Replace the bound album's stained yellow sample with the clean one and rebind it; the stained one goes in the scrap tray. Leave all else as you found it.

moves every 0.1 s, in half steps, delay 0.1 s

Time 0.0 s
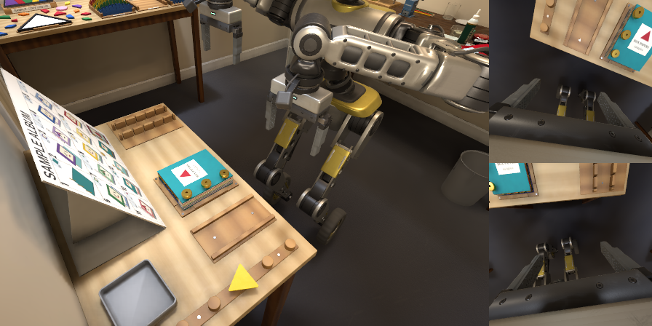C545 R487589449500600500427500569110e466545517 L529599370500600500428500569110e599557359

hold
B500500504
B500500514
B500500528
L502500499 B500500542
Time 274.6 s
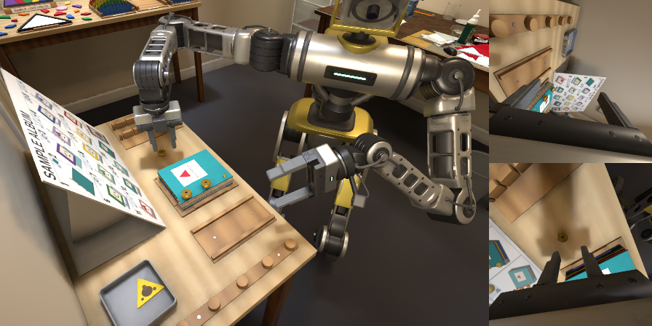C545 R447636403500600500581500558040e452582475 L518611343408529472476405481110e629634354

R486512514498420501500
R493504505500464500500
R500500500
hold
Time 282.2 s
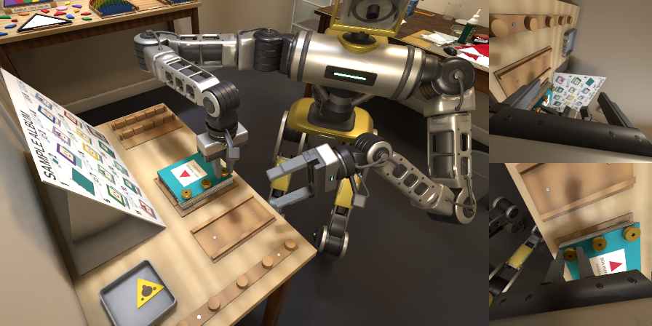C545 R492633376501600500415501448023e444580431 L518611343408529472476405481110e629634354

R499506498
R499506498
hold
R497502499
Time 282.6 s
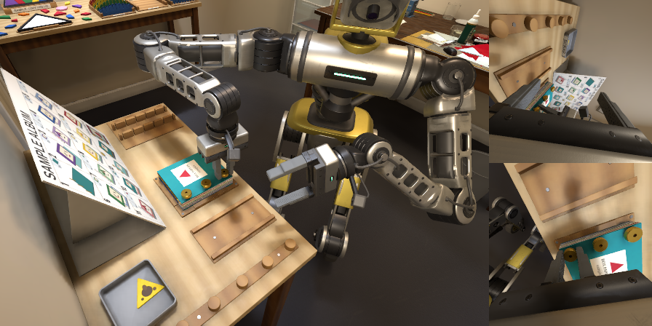C545 R492635376500600500415500448023e444580430 L518611343408529472476405481110e629634354

hold
hold
R497500499500550500500e501494502
R498500501500600500500
R498500501500620500500
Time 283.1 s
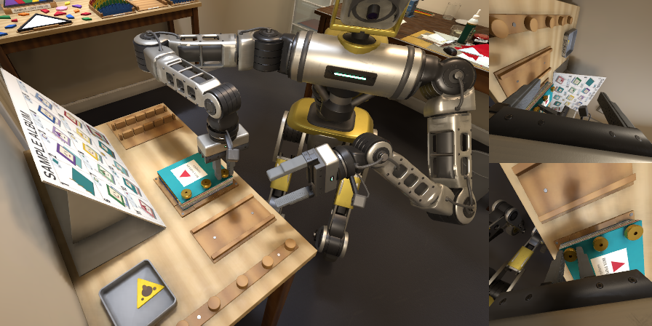C545 R492635376500600500405500469023e444579431 L518611343408529472476405481110e629634354

R498500501500622500500
R498500501500624500500e500496500 Le499500498
R498500501500624500500
R498500501500624500500
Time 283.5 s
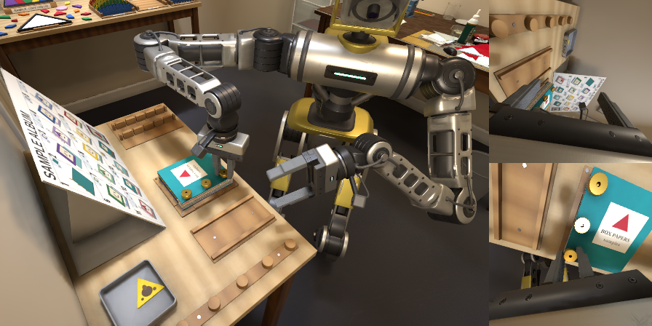C545 R492635376500600499416500554023e444579431 L518611343408529472476405481110e629634354

R498500501502624499500
R498500501502624499500e502496499
R498500501500624500500
R498500501501624502500
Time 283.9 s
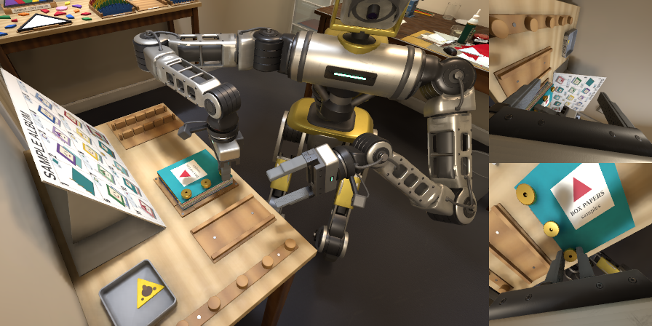C545 R492635376500600500491500600023e444579431 L518611343409529472475405481110e629634354

R498500501501622502500
R498500501500622500500
R498500501500622500500e501498502
R498500501500622500500
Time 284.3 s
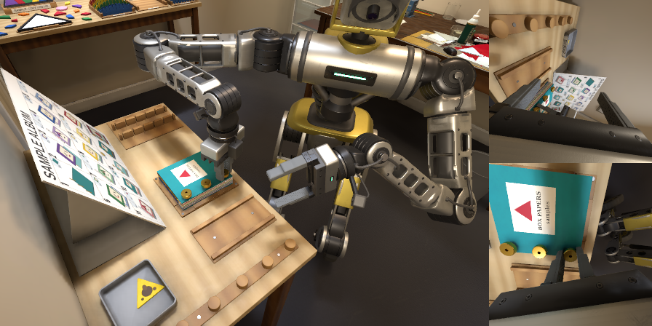C545 R492635376500600500579500561023e444579431 L518611343408529472476405481110e629634354

R500500500501622502500
R500500500503622501500e499496498
R500500500502622499500
R500500500500622500500
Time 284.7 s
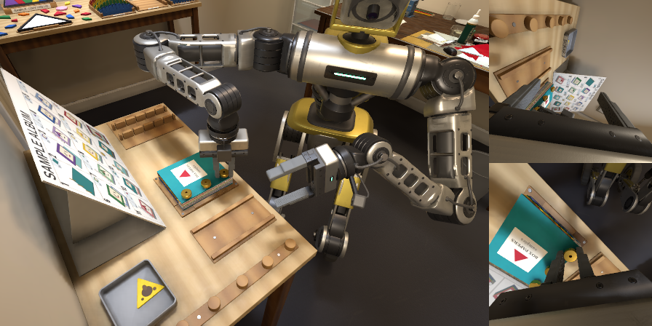C545 R492635376500600500599500487023e444579430 L518611343408529472476405481110e629634354

R500500500500622500500
R500500500500622500500e501498502
R500500500500622500500
R500500500500622500500
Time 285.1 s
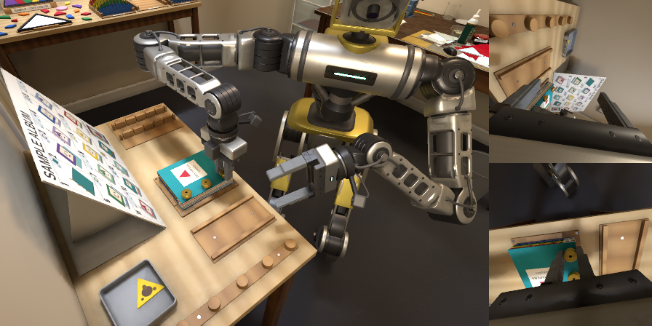C545 R492635376500600500552500415023e444579431 L518611343409529472475405481110e629634354

R500500500500622500500
R500500500500622500500e502496499
R500500500500614500500
R500500500500572500500
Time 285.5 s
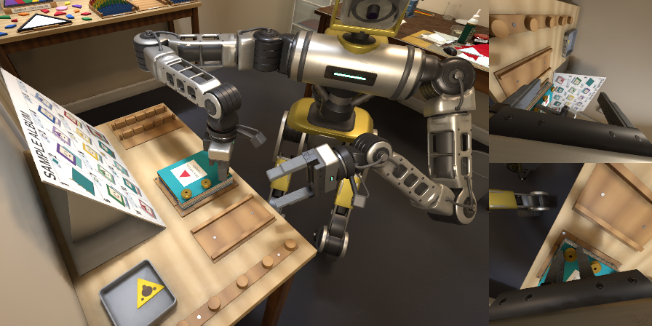C545 R492635376500600500466500406023e444579431 L518611343408529472476405481110e629634354

R500500500500528500500
hold
hold
R500500500500500500510
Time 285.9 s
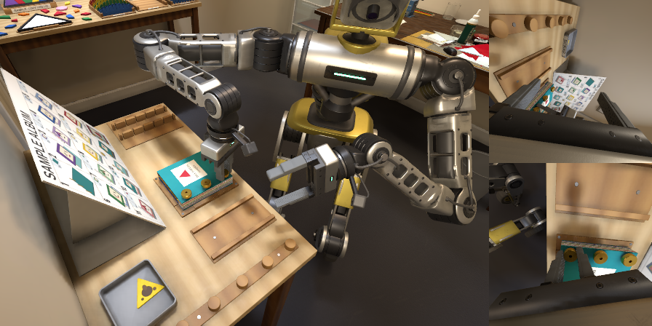C545 R492635376500600500446500416023e444579431 L518611343408529472476405481110e629634354

R500500500500500500507
hold
hold
R500500500500492500500
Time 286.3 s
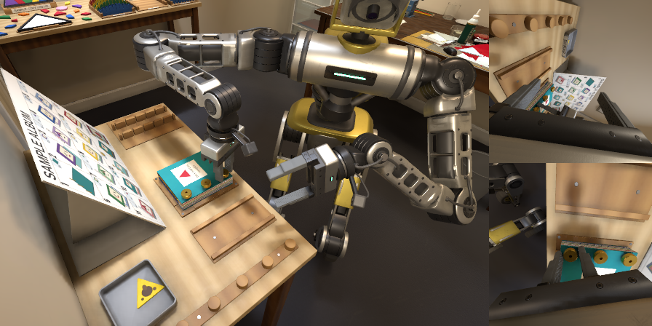C545 R492635376500600500446500416030e444579431 L518611343408529472476405481110e629634354

R500500500500450500500
R500500500500404500500
R500500500500382500500e502494499
R498500501500380500500
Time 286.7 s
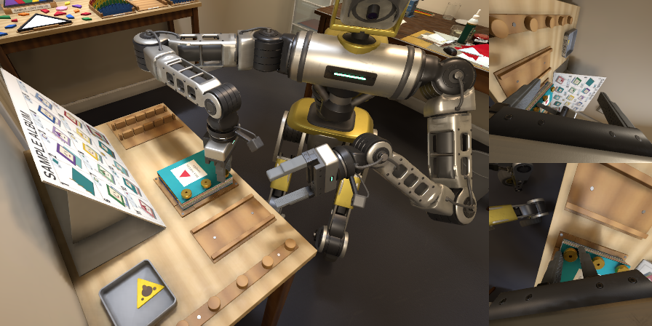C545 R492635376500600500490500400030e444579431 L518611343408529472476405481110e629634354

R500500500500378500500
R500502500500378500500
R500500500500378500500
R500500500500378500500
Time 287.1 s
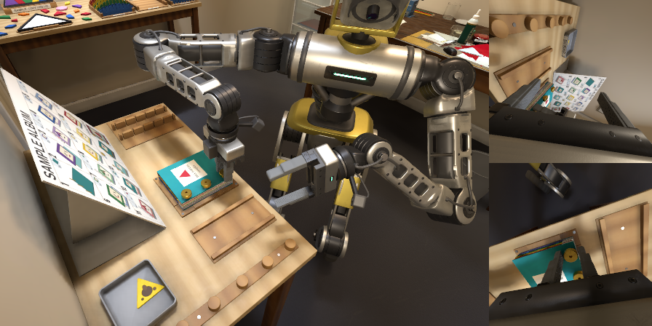C545 R492635376500600500579500438030e444579430 L518611343408529472476405481110e629634354

R500500500500378500500e500498500
R500500500500378500500
R500500500500378500500
R500500500500378500500e501496502
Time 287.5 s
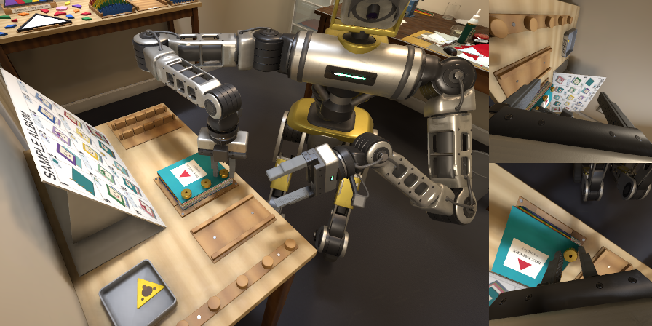C545 R492635376500600500599500512030e444580430 L518611343408529472476405481110e629634354

R500500500499378498500
R500500500499378498500
R500500500500378500500
R500500500500378500500
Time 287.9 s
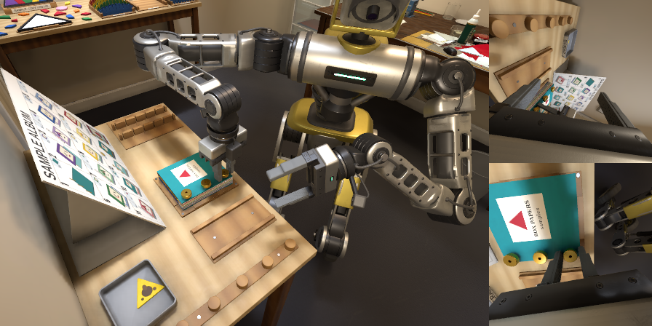C545 R492635376500600500553500585030e444579430 L518611343409529472475405481110e629634354

R500500500500378500500e499498503
R498500501500378500500
R500500500500378500500
R500500500500378500500
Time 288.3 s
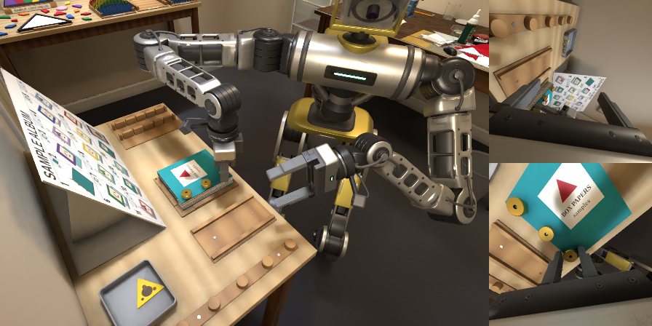C545 R492635376500600500466500594030e444580431 L518611343408529472476405481110e629634354

R500500500500378500500e501496502
R500500500500378500500
R500500500500378500500
R500500500500378500500
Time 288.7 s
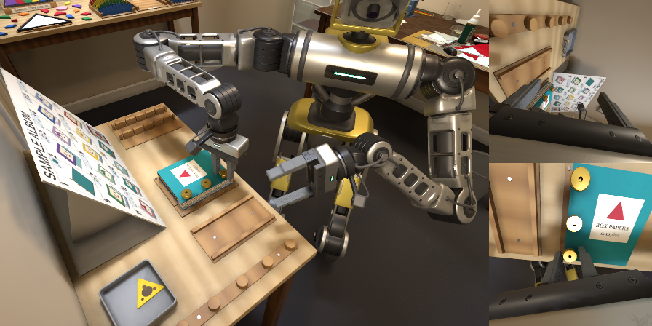C545 R492635376500600500405500533030e444579431 L518611343408529472476405481110e629634354

R500500500500378500500
R500500500500386500470e500494500 Le499500498
R500500500500428500500
R500498500500472500500
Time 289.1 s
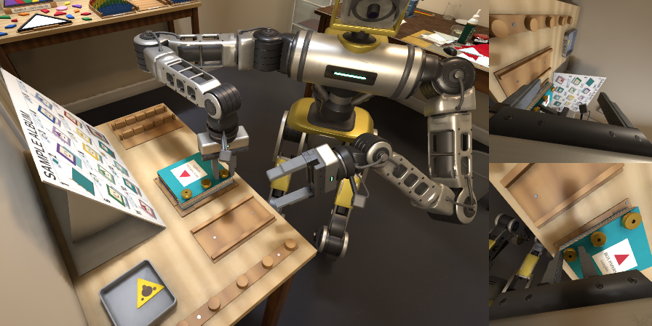C545 R492635376500600500414500449023e444579431 L518611343409529472475405481110e629634354

hold
R500500500500508500500
R500500500500552500500
R499500498500596500500
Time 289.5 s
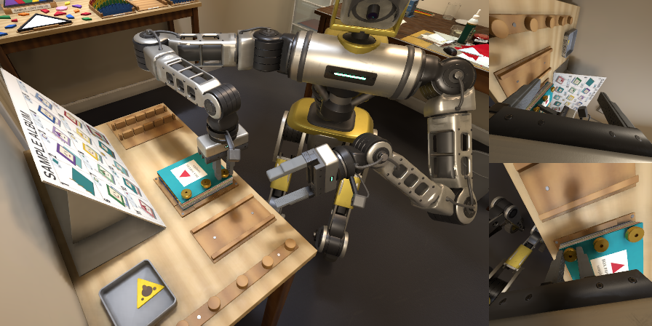C545 R492635376500600500412500453023e444579431 L518611343408529472476405481110e629634354

R499500498500618500500
R499500498500622500500
R500500500500622500500e502496499
R498500501500622500500
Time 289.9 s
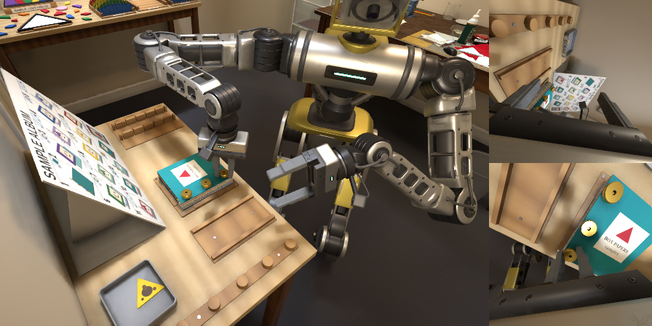C545 R492635376500600500406500535023e444579431 L518611343408529472476405481110e629634354

R498500501500622500500
R497500499500622500500
R497500499500622500500e499496498 Le499500498
R498500501500622500500
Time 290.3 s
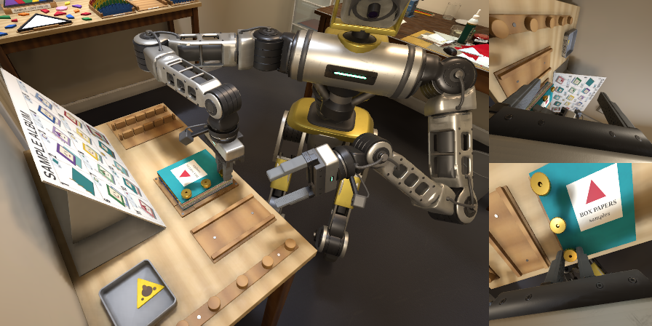C545 R492635376500600500469500595023e444579431 L518611343408529472476405481110e629634354

R498500501500622500500
R498500501502622499500
R498500501502622499500
R498500501500622500500e500494500 Le499500498
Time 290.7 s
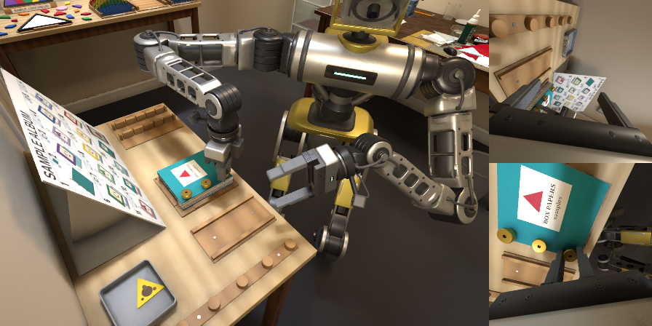C545 R492635376500600500555500584023e444580430 L518611343408529472476405481110e629634354

R498500501500622500500 Le494506502
R498500501502624499500
R498500501502624499500
R500500500502622499500
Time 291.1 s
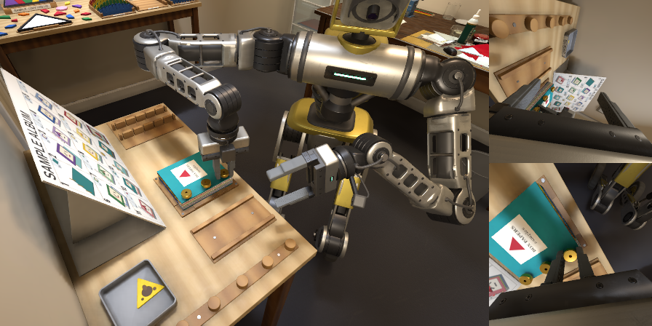C545 R492635376500600500600500509023e444579430 L518611343409529472475405481110e628634354

R500500500500622500500e502494499
R500500500500622500500
R500500500500622500500
R500500500500622500500
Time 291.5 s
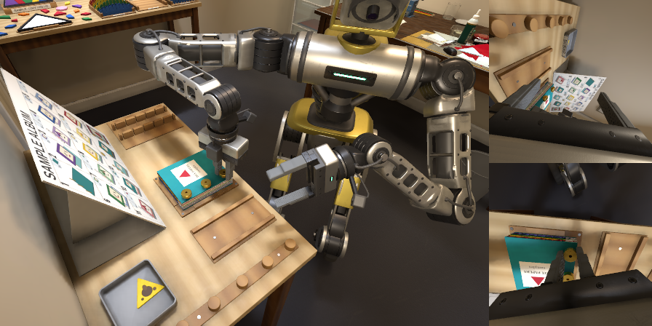C545 R492635376500600500569500428023e444579431 L518611343408529472476405481110e628634354

R500498500500622500500
R500498500500622500500
R500500500500622500500e502494499
R500500500500614500500
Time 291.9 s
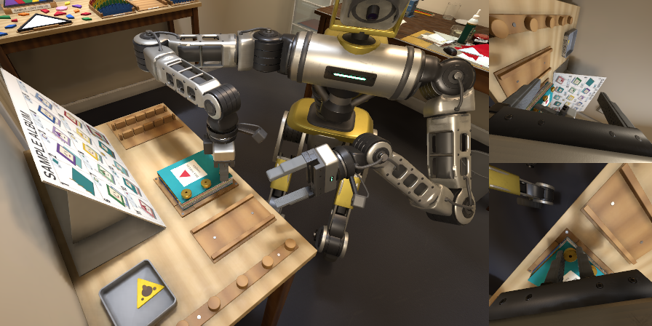C545 R492635376500600500487500401023e444579431 L518611343408529472475405481110e628634354

R500498500500572500500
R500498500500528500500
hold
hold
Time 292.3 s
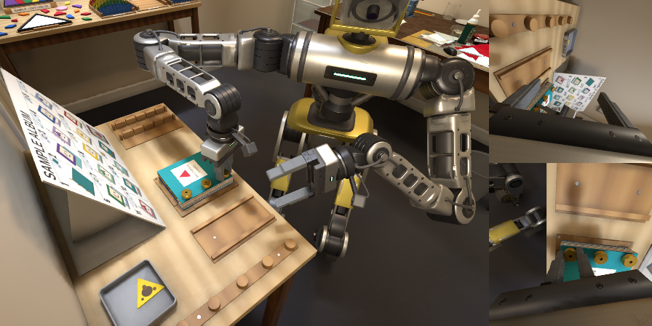C545 R492635376500600500446500416023e444579431 L518611343408529472476405481110e629634354

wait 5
R500498500500500500510
R500498500500500500508
hold
hold
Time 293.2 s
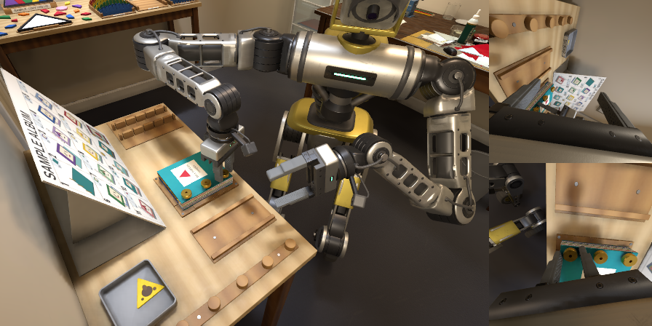C545 R492635376500600500446500416031e444579431 L518611343408529472476405481110e629634354

R500500500500472500500
R500500500500426500500
R500500500500392500500
R500500500500380500500
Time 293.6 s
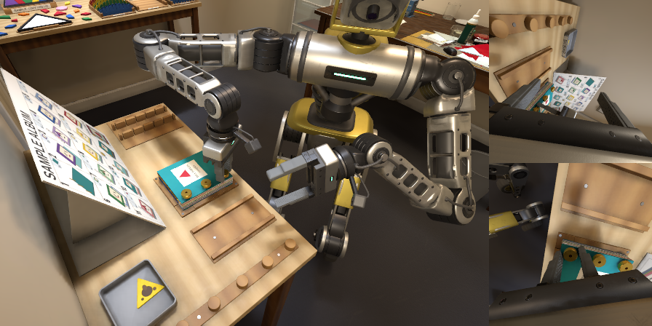C545 R492635376500600500479500402031e444579431 L518611343408529472476405481110e629634354

R500500500500378500500e500498500
R500500500500378500500
R500500500500378500500
R500502500500378500500e502498499
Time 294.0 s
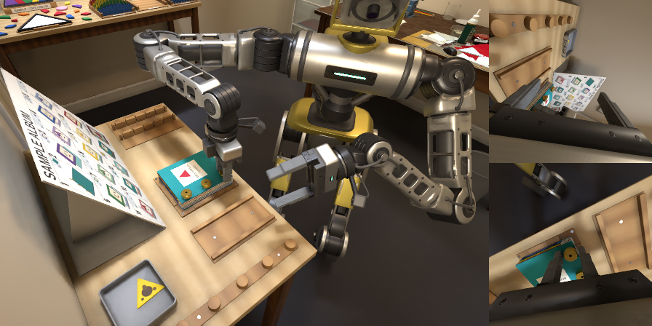C545 R492635376500600500571500430031e444580430 L518611343408529472476405481110e629634354

R500500500500378500500
R500498500500378500500
R500500500500378500500
R500500500500378500500e499496503
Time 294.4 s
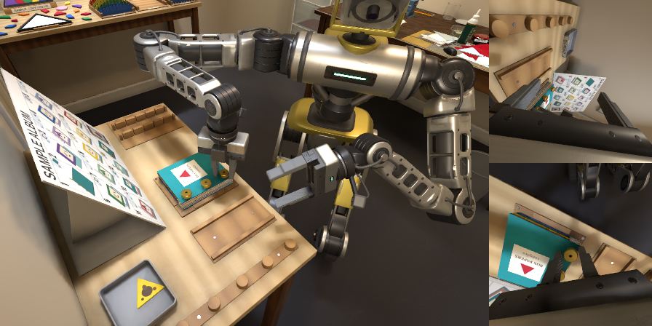C545 R492635376500600500600500500031e444580430 L518611343409529472475405481110e629634354

R500500500499378498500
R500500500499378498500
R500500500500378500500
R500500500498378501500
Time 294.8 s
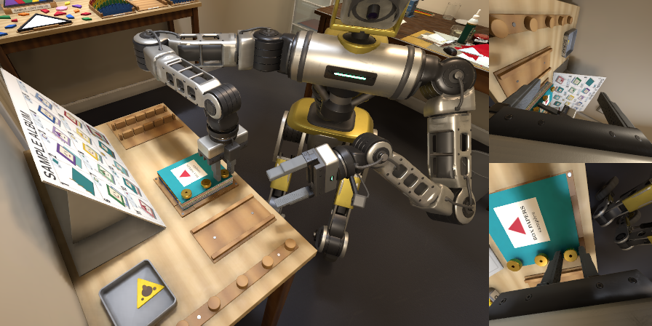C545 R492635376500600500562500578031e444579430 L518611343408529472476405481110e629634354

R500500500500378500500e501496502
R498500501500378500500
R500500500500378500500
R500500500500378500500
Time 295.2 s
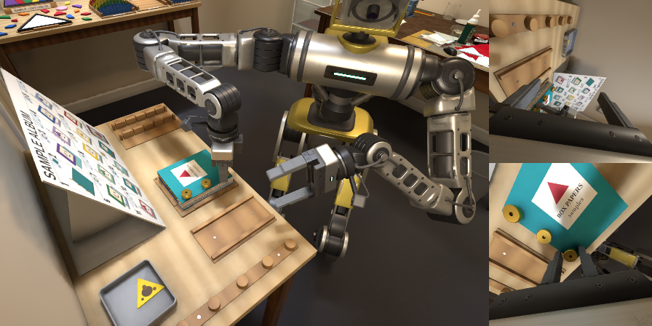C545 R492635376500600500477500597031e444579431 L518611343408529472476405481110e629634354

R500500500500378500500
R500500500500378500500e501496502
R500500500500378500500
R500500500500378500500
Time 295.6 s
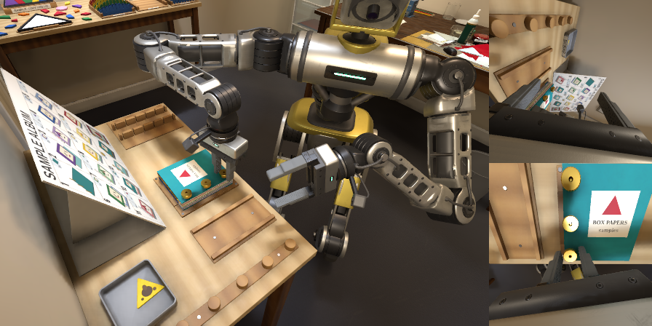C545 R492635376500600500410500543031e444579431 L518611343408529472476405481110e629634354

R500500500500378500500
R500500500500378500500
R500500500500404500469e500494500 Le499500498
R500500500500452500500
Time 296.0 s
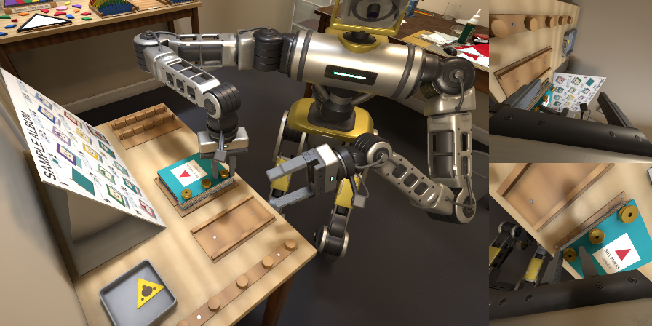C545 R492635376500600500409500458030e444579431 L518611343408529472476405481110e629634354

hold
hold
R500500500500528500500
R500500500500574500500
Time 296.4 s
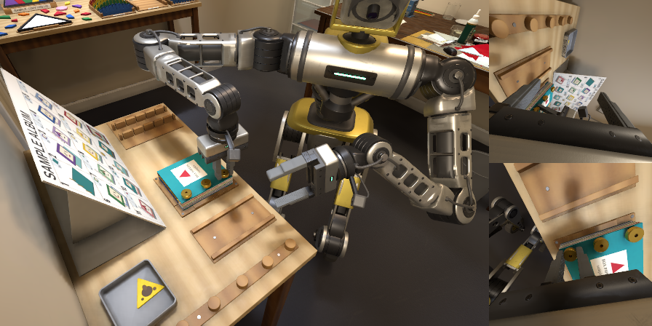C545 R492635376500600500414500449023e444579431 L518611343408529472475405481110e629634354

R500500500500608500500
R499500498500620500500
R499500498500622500500
R499500498500622500500e499494498 Le499500498
